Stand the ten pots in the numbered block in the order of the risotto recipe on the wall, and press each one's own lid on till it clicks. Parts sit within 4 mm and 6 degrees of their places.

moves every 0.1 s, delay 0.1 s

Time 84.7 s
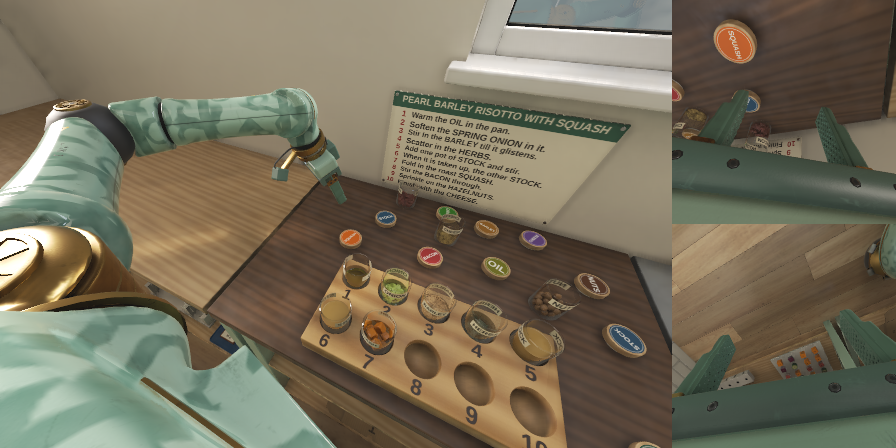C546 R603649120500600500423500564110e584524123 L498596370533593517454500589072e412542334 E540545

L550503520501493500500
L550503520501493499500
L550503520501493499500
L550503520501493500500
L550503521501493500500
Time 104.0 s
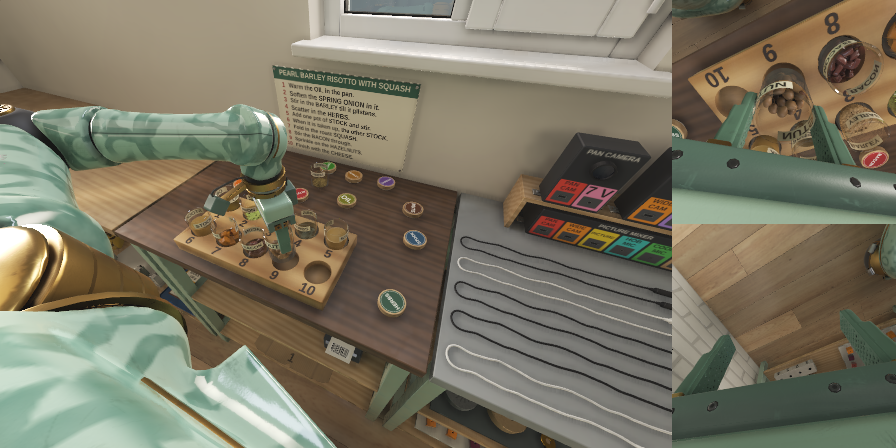C546 R603649120500600500423500564110e584525124 L470597333500600500453500588055e398540324 E540545

hold
hold
hold
hold
hold
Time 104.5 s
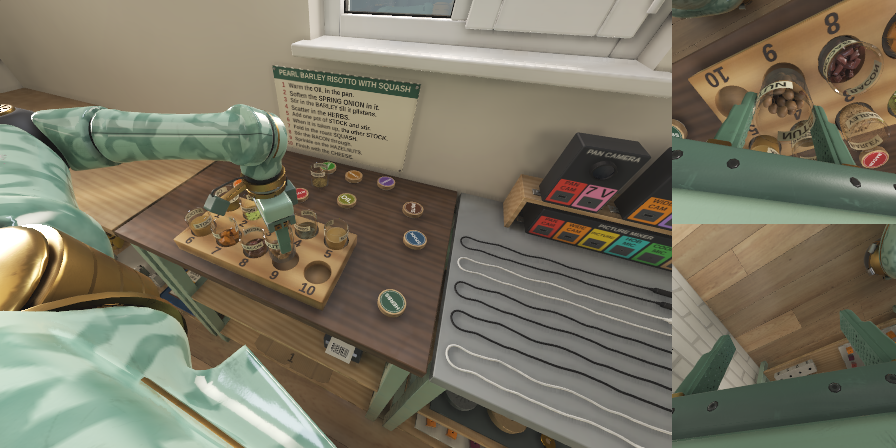C546 R603649120500600500423500564110e584525124 L470597333500600500453500588055e398540324 E540545

hold
hold
hold
hold
hold
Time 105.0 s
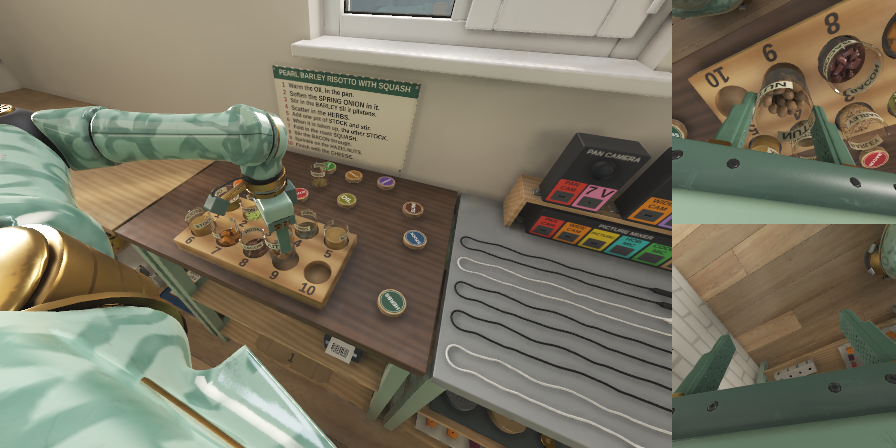C546 R603649120500600500423500564110e584525123 L470597333500600501453500588055e398540324 E540545

hold
hold
hold
hold
hold
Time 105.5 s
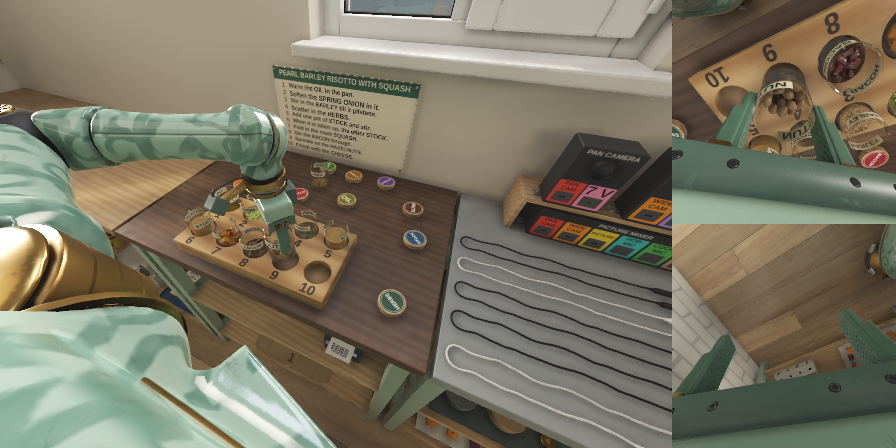C546 R603649120500600500423500564110e584525123 L470597333500600500453500588055e398540324 E540545

hold
hold
hold
hold
hold
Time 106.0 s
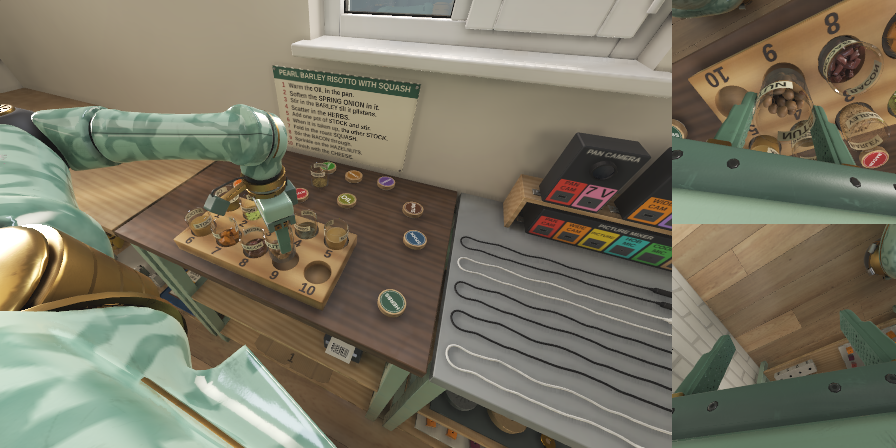C546 R603649120500600500423500564110e584525123 L470597333500600500453500588055e398540324 E540545

hold
hold
hold
hold
hold
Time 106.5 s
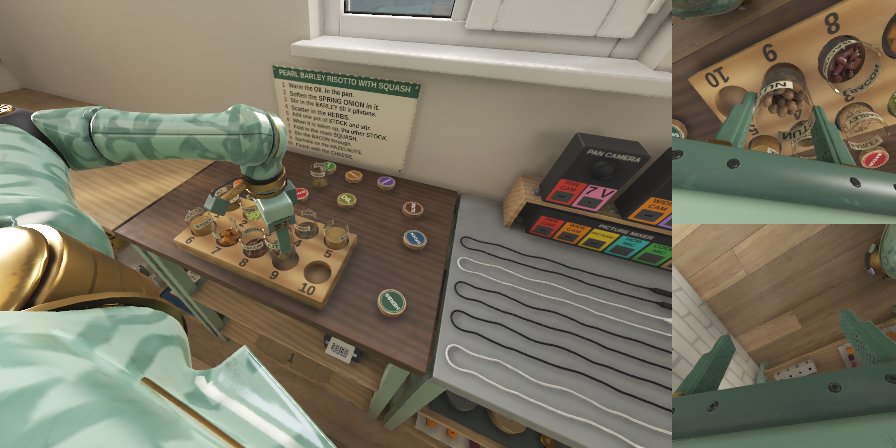C546 R603649120500600500423500564110e584525123 L470597333500600500453500588055e398540324 E540545

hold
hold
hold
hold
hold
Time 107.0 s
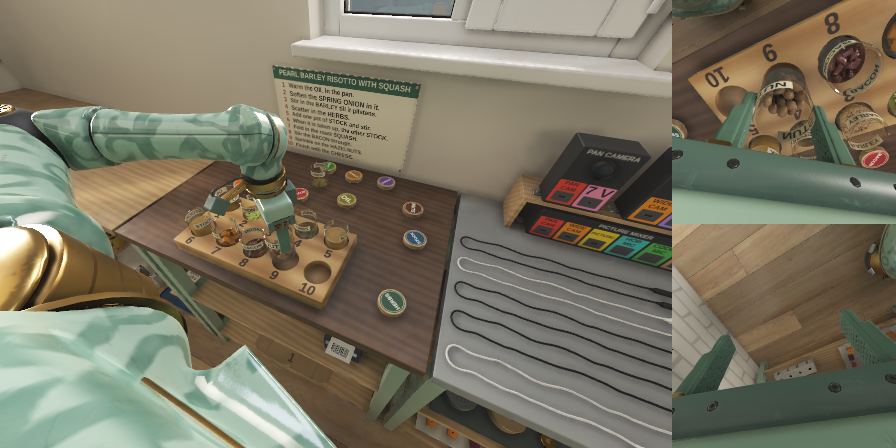C546 R603649120500600500423500564110e584525123 L470597333500600500453500588055e398540324 E540545

hold
hold
hold
hold
hold
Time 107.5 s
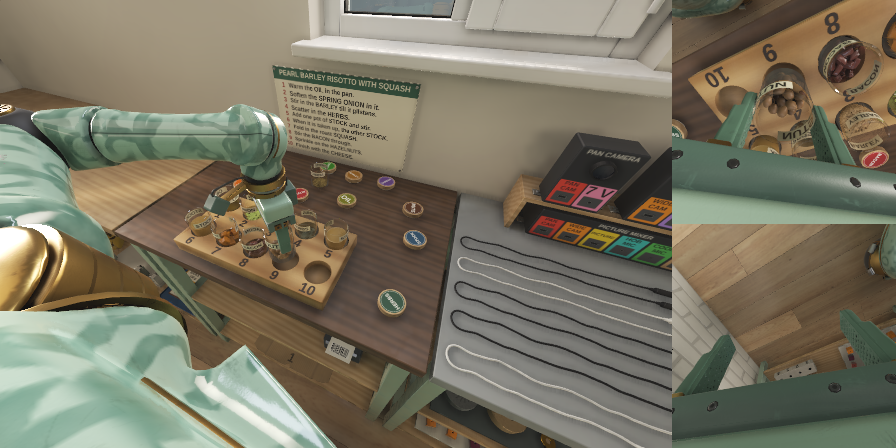C546 R603649120500600500423500564110e584525123 L470597333500600500453500588055e398540324 E540545

hold
hold
hold
hold
hold
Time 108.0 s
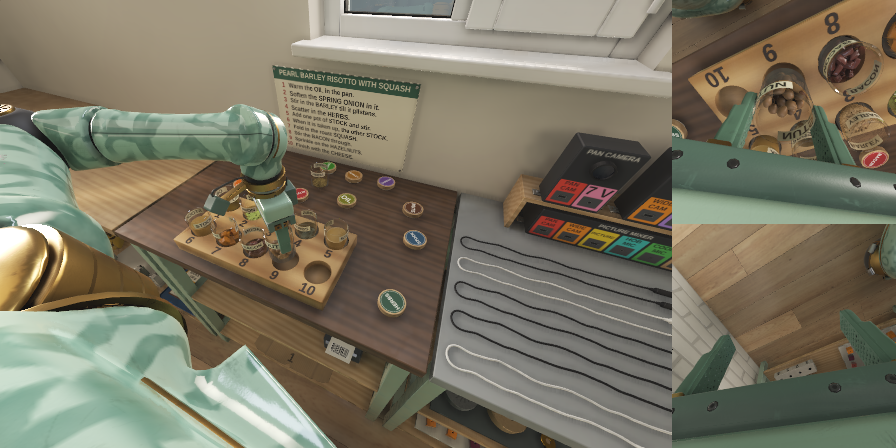C546 R603649120500600500423500564110e584525123 L470597333500600500453500588055e398540324 E540545

hold
hold
hold
hold
hold
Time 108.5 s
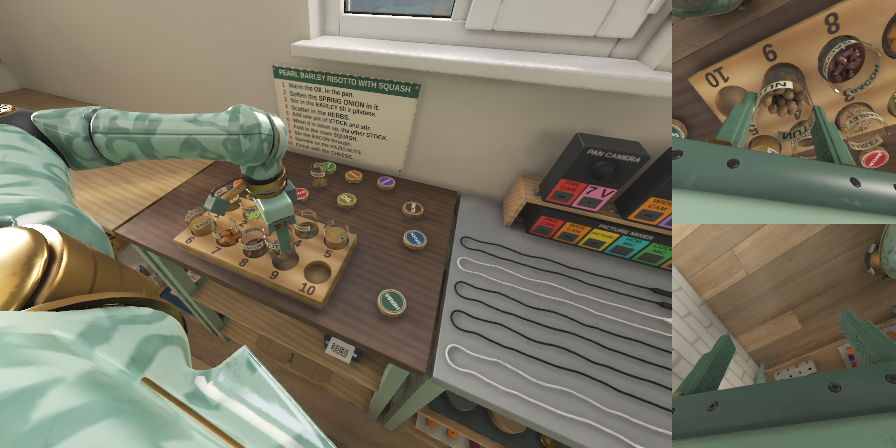C546 R603649120500600500423500564110e584525123 L470597333500600500453500588055e398540324 E540545

hold
L501504500499500500500
L501510501
L501514501
L500515500
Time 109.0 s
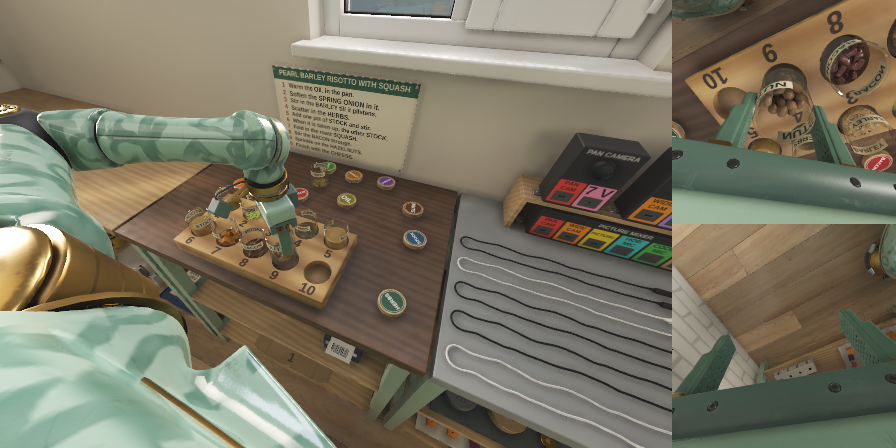C546 R603649120500600500423500564110e584525123 L471600333500600499453501588055e399540324 E540545

L500515500
L500515500
L500513500
L500509500
L499504500
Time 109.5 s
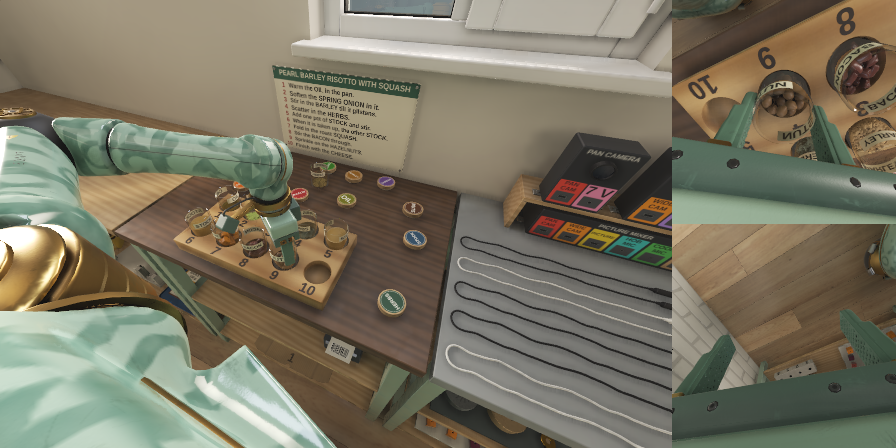C546 R603649120500600500423500564110e584525123 L471608333500600499453501588055e399541325 E540545

L499501499500500501500
hold
L500501500
hold
hold
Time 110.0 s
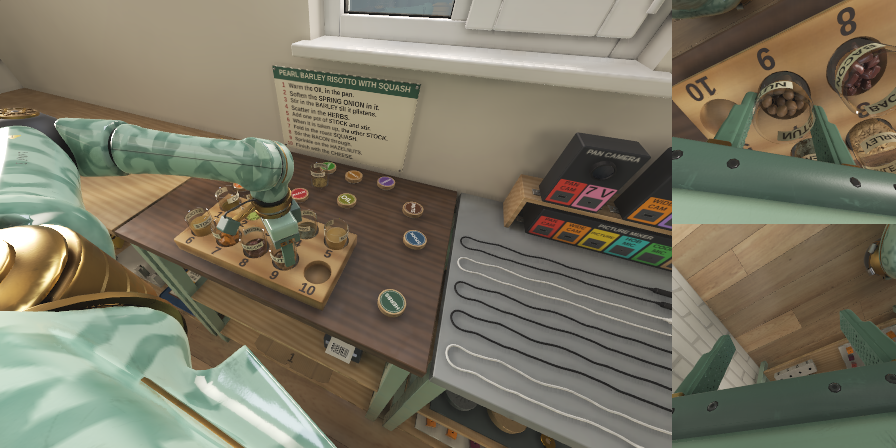C546 R603649120500600500423500564110e585525124 L471609333500600500453500588055e400541326 E540545

hold
hold
hold
hold
hold
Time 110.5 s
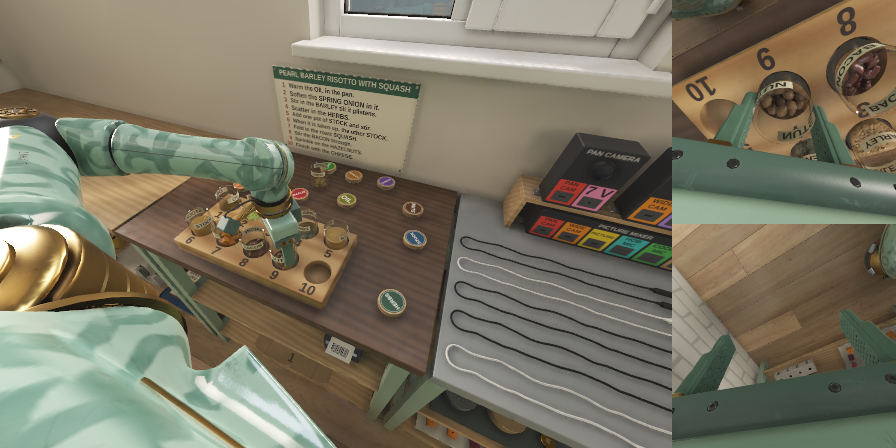C546 R603649120500600500423500564110e584525124 L471609333500600500453500588055e400541326 E540545

hold
hold
L500501500500500500513
hold
hold
hold
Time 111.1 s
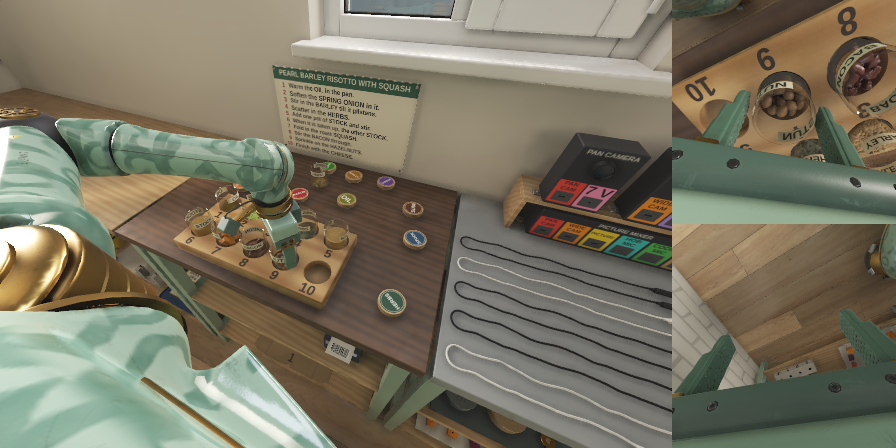C546 R603649120500600500423500564110e584525123 L471609333500600500453500588068e400541326 E540545

L499494500
L500485500
L501472501501499498500
L502460503502498496500
L502460511502498495500
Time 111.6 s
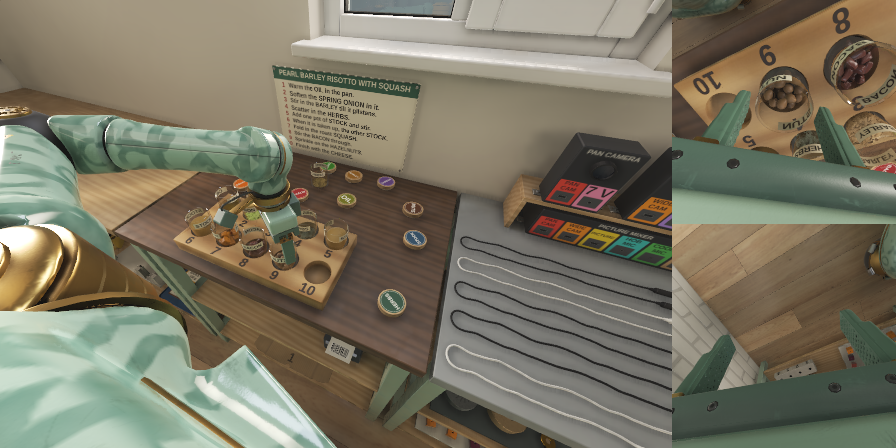C546 R603649120500600500423500564110e584525123 L471603333501600500452500588068e399541325 E540545

L504469522502499496500
L506483534502498496504
L508496544503498496500
L509504549503498495500
L509507552504498495500
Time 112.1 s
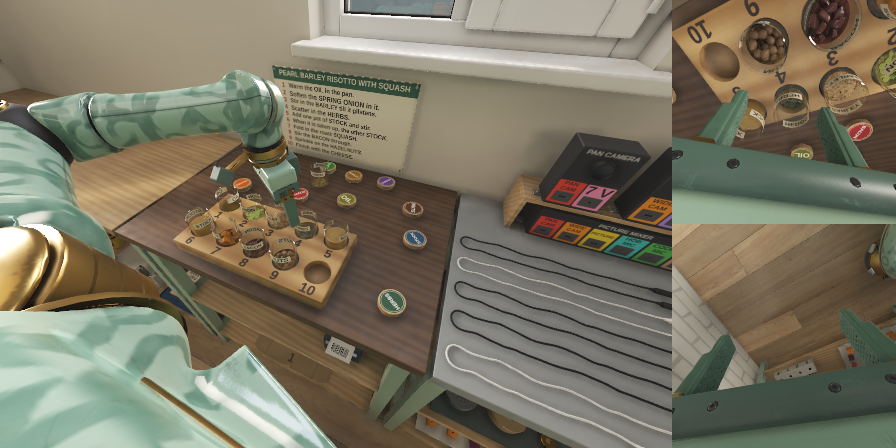C546 R603649120500600500423500564110e584525124 L474590347509599505449500586072e399539325 E540545

L509507552504498495500e512496511
L509507553504498494500e514495511
L509506553505498494500
L509507553505498495500
L509507553505497495500
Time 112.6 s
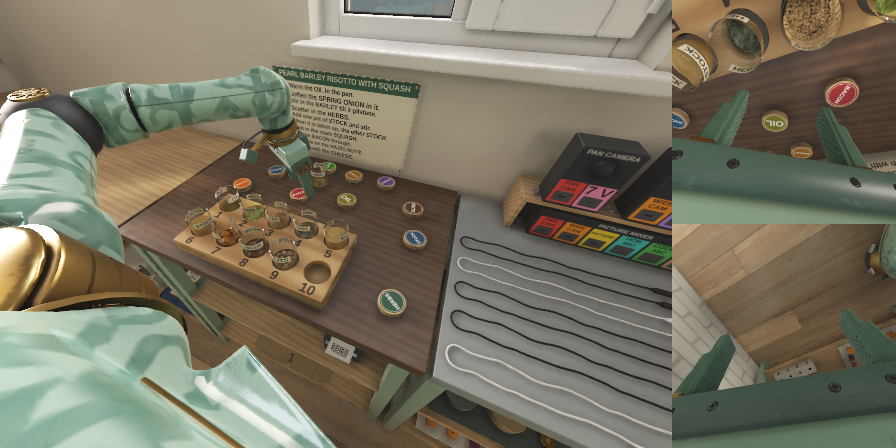C546 R603649120500600500423500564110e584525124 L479593375519598510447501584072e407537331 E540545

L509507552505497495500
L509507552505498495500
L509507552505498495500
L508507550505498495500
L507507545504498496500
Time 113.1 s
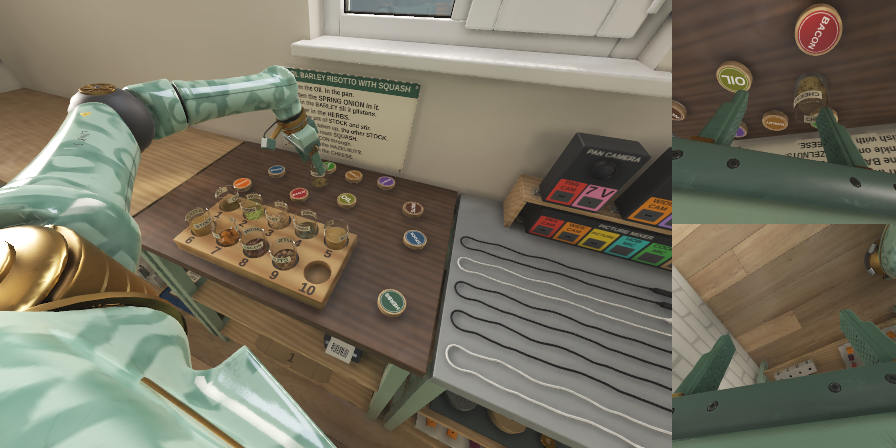C546 R603649120500600500423500564110e584525123 L484597403527595517443501582072e422538339 E540545

L505508534503498497500
L503509519
L501508509
hold
hold
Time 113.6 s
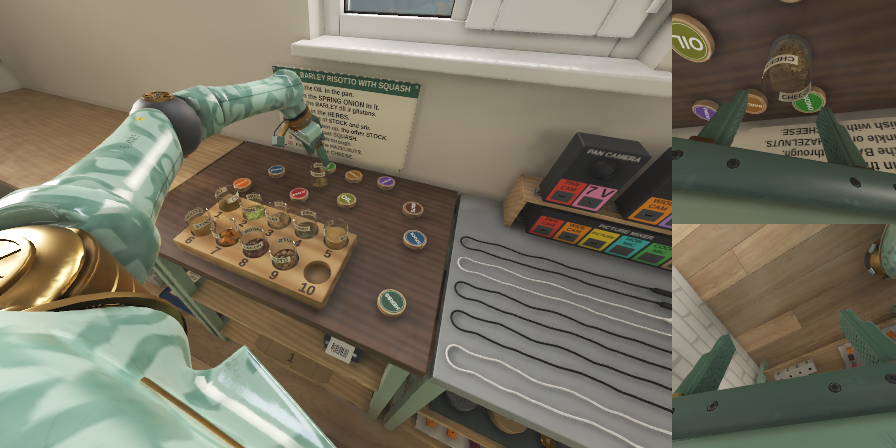C546 R603649120500600500423500564110e584525123 L487602418531593521441501581072e435542343 E540545

hold
L500500500501500500500
hold
hold
hold
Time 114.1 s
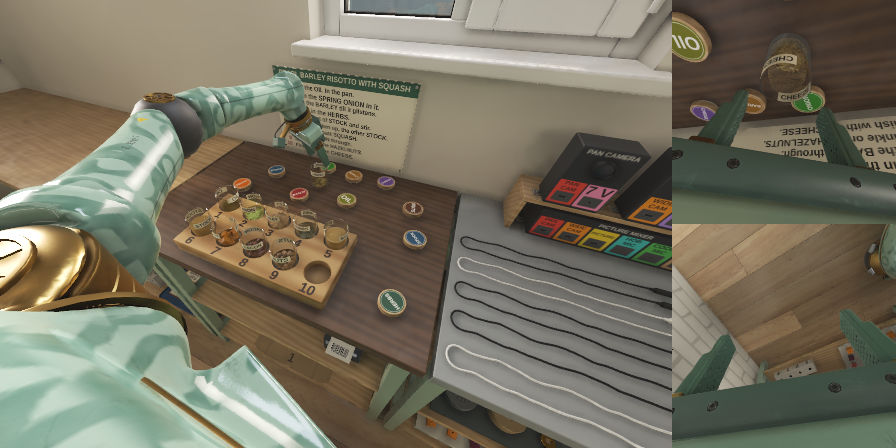C546 R603649120500600500423500564110e584525123 L487602418531593522441500581072e435542343 E540545

hold
hold
hold
hold
hold
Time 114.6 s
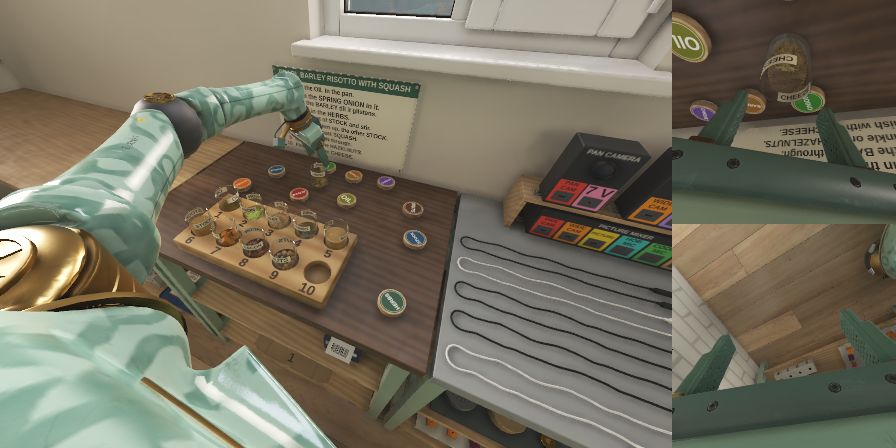C546 R603649120500600500423500564110e584525123 L487602418531593522441500581072e435542343 E540545

hold
hold
hold
hold
hold
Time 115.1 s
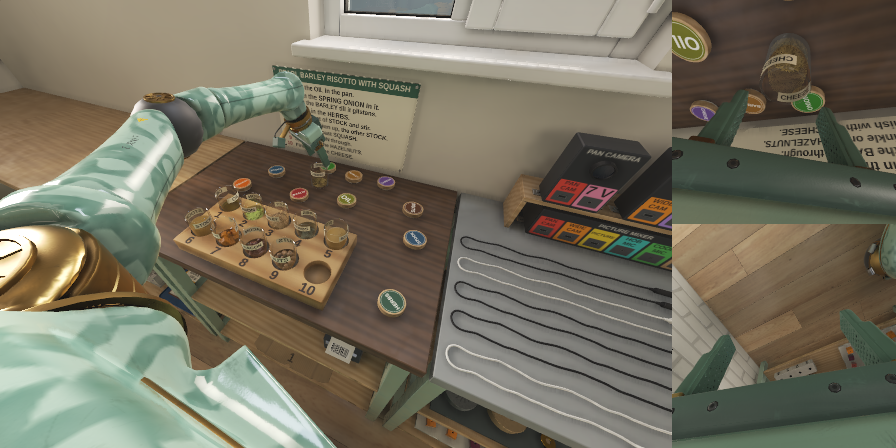C546 R603649120500600500423500564110e584525123 L487602418531593522441500581072e435542343 E540545

hold
hold
hold
hold
hold
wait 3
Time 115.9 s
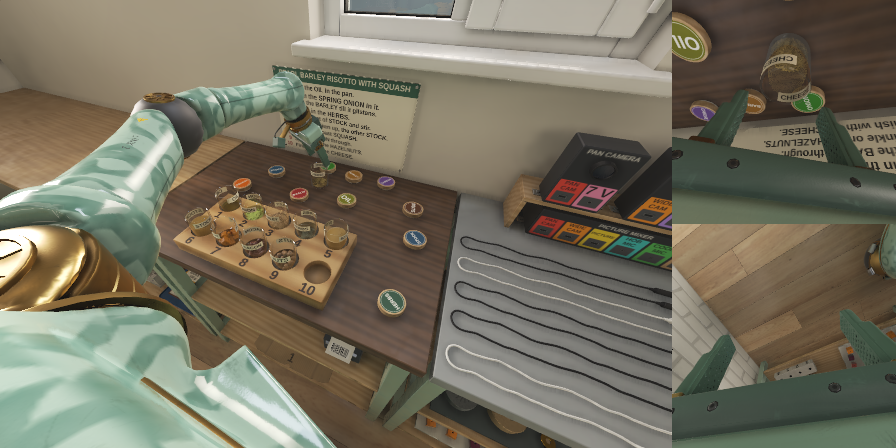C546 R603649120500600500423500564110e584525123 L487602418531593522441500581072e435542343 E540545

hold
hold
hold
hold
hold
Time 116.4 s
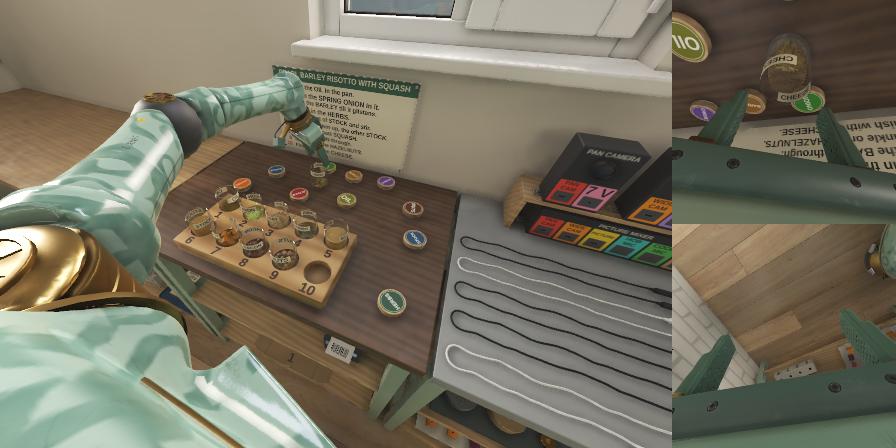C546 R603649120500600500423500564110e584525123 L487602418531593522441500581072e435542343 E540545

hold
hold
hold
hold
hold
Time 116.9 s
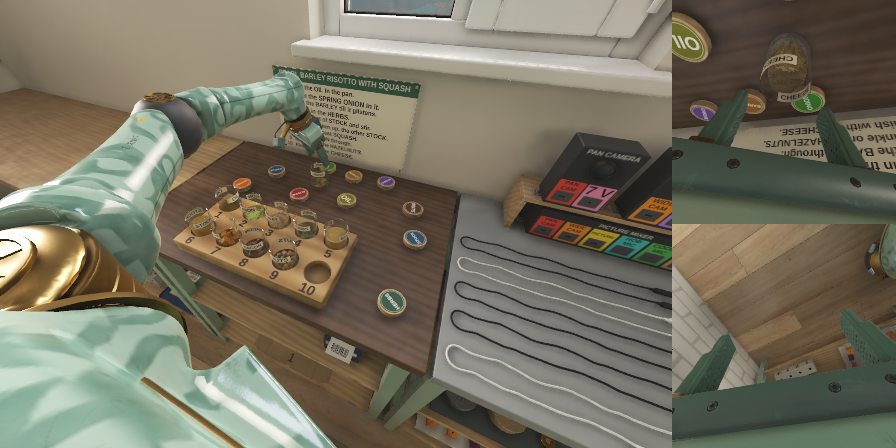C546 R603649120500600500423500564110e584525123 L487602418531593522441500581072e435542343 E540545

hold
hold
hold
hold
hold
hold
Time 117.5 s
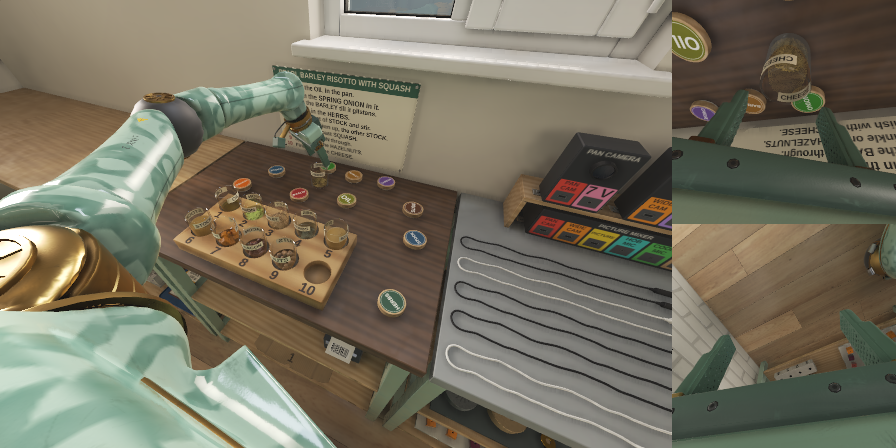C546 R603649120500600500423500564110e584525123 L487602418531593522441500581072e435542343 E540545

hold
hold
hold
hold
hold
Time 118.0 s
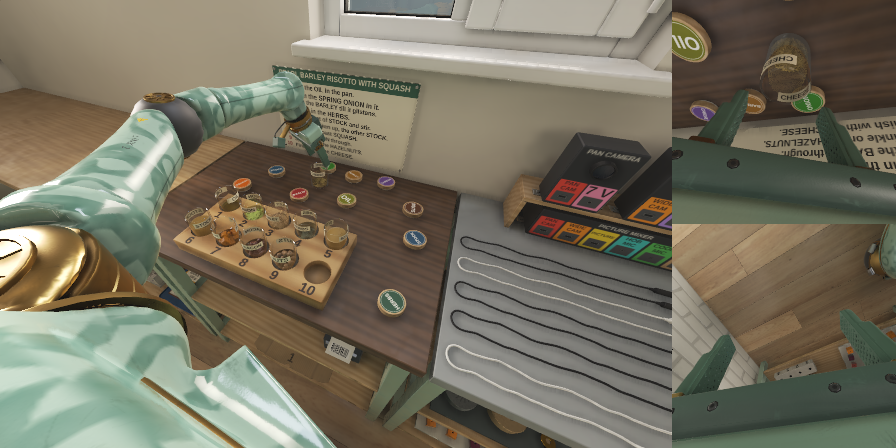C546 R603649120500600500423500564110e584525123 L487602418531593522441500581072e435542343 E540545

hold
hold
hold
hold
hold
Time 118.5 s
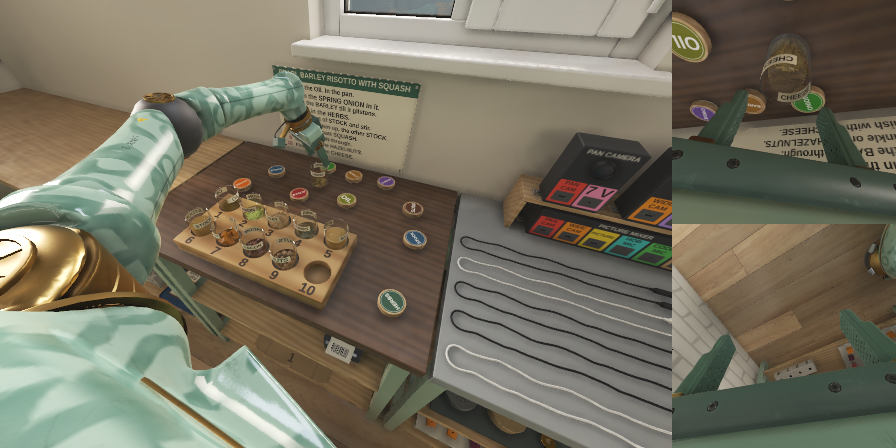C546 R603649120500600500423500564110e584525123 L487602418531593522441500581072e435542343 E540545

hold
hold
hold
hold
hold
hold
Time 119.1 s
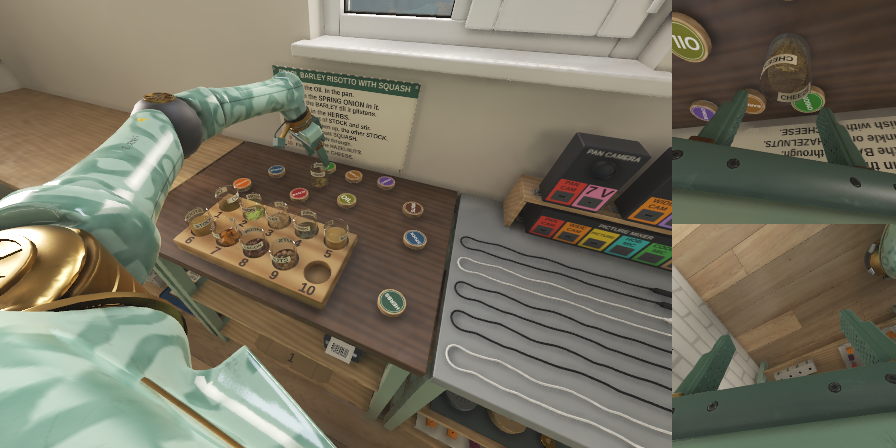C546 R603649120500600500423500564110e584525123 L487602418531593522441500581072e435542343 E540545

hold
hold
hold
hold
hold
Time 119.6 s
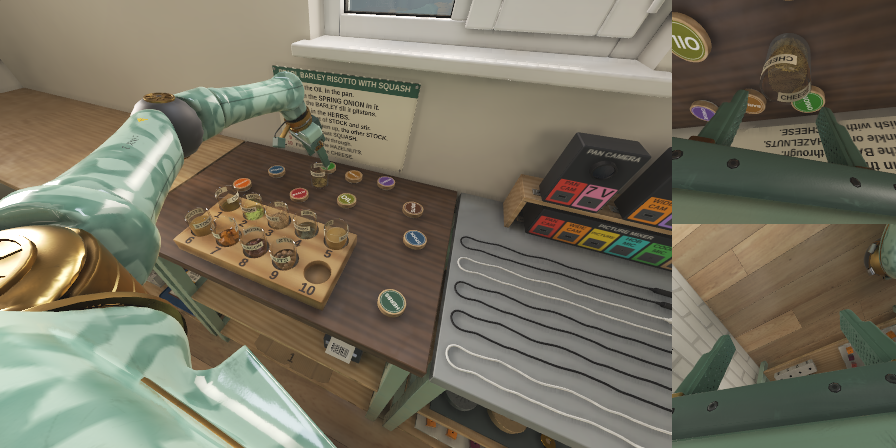C546 R603649120500600500423500564110e584525123 L487602418531593522441500581072e435542343 E540545

hold
hold
hold
hold
hold
hold
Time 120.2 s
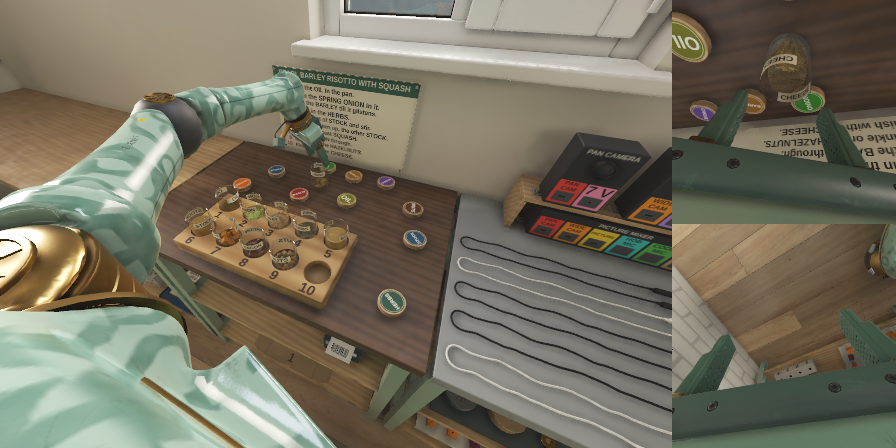C546 R603649120500600500423500564110e584525123 L487602418531593522441500581072e435542343 E540545

hold
hold
L501505500
L501511501501500501500
L501517501e504504501
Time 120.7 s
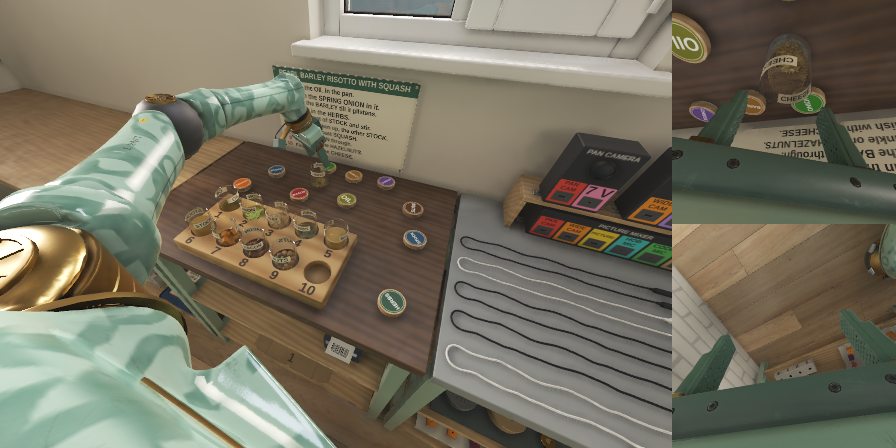C546 R603649120500600500423500564110e584525124 L487604418530593522441500581072e435543343 E540545

L501521500e505506501
L501519500
L500514500
L499508500
L500503500
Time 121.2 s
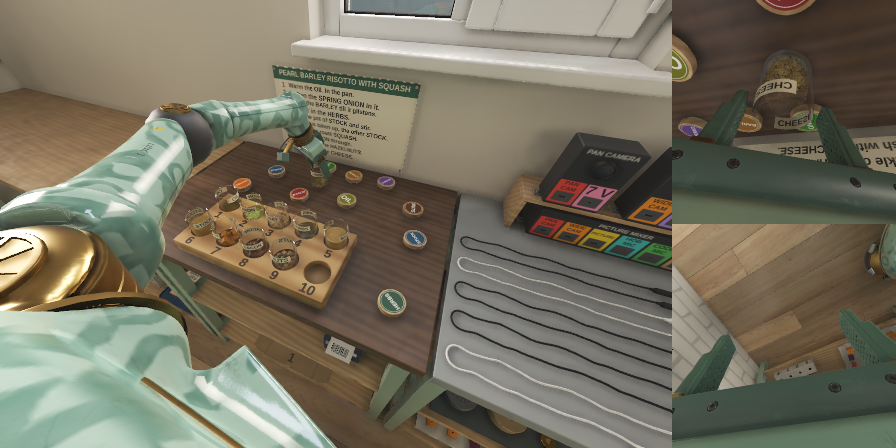C546 R603649120500600500423500564110e584525123 L488613418530593522441499581072e438546343 E540545

hold
hold
L499500500500500500468
hold
hold
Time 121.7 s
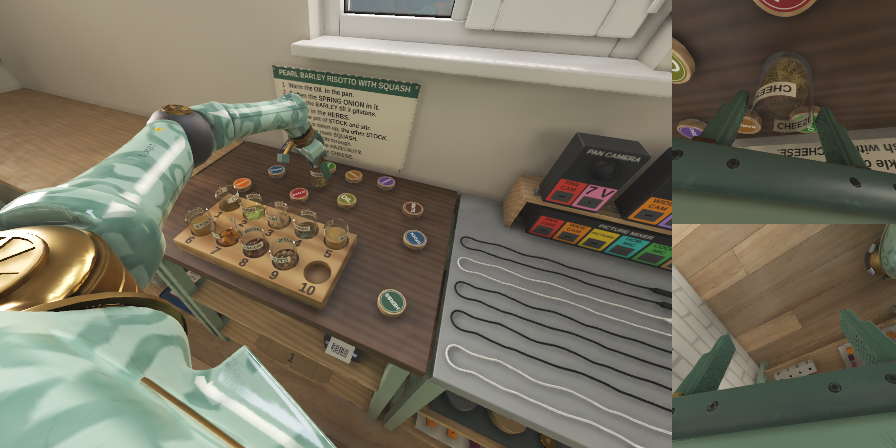C546 R603649120500600500423500564110e584525123 L488613418530593523441499581057e438547343 E540545

hold
hold
hold
hold
hold
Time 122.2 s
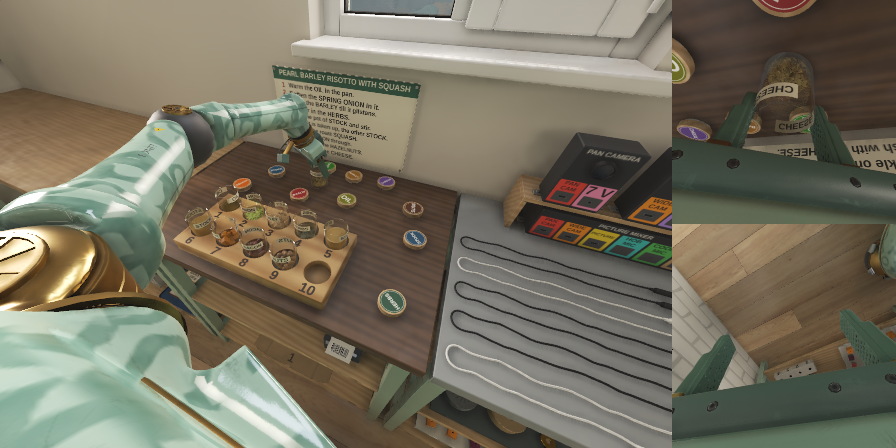C546 R603649120500600500423500564110e584525123 L488613418530593523441499581055e438547343 E540545

hold
L500490497500502499500
L501479493499503499500
L501469483499508500500
L502465471500512500500
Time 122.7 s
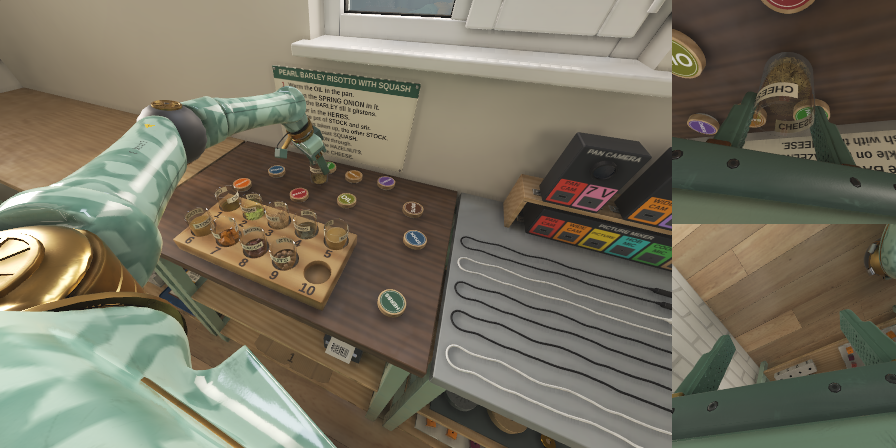C546 R603649120500600500423500564110e584525123 L488608416531593521444500583055e436545343 E540545

L501467461500515500500
L501473455499516500500
L502479451499516500500
L503483449499516500500
L502486448499516500500
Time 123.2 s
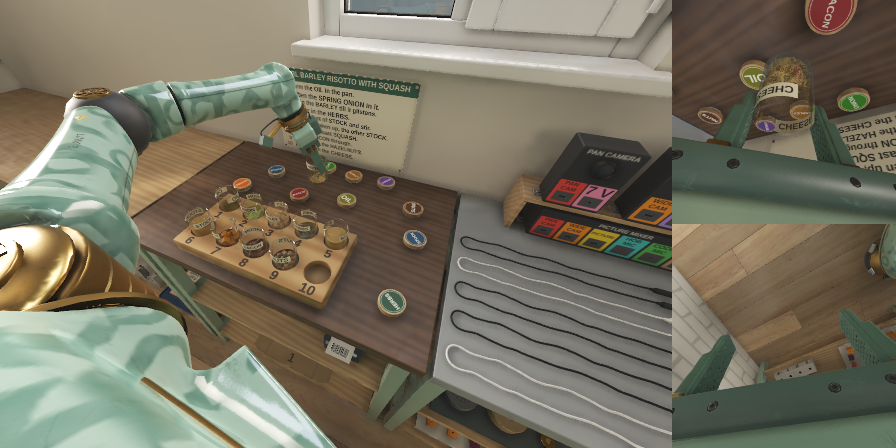C546 R603649120500600500423500564110e584525123 L489593394535593512469499595056e418539337 E540545

L502488447499516500500
L502490447499516500500
L502491446499516500500
L502492446499516500500
L502493446500517500500
